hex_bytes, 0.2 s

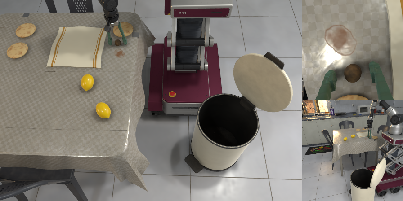R -234 984 942, 0 100 0, -100 0 0, 62. Camera 1745, -5 86 50, 100 6 0

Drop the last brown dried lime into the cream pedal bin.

8048007FD800800800B9E
